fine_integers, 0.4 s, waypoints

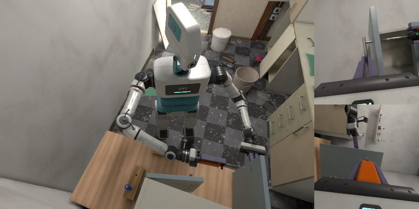R 556 155 325, 24 97 0, 0 0 100, 42. L 599 340 258, 93 -28 25, -29 -96 0, 11. Base. Camera 761 -130 1187, -56 -3 -83, 4 100 -6
55591,15514,32468,2557,20900,20949,4189,59905,33953,25757,17699,-2602,22877,1115,0,0,0

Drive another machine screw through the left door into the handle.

55613,15653,32471,2557,20917,20923,3175,59847,33597,25889,17665,-2621,22897,0,-2,0,-1
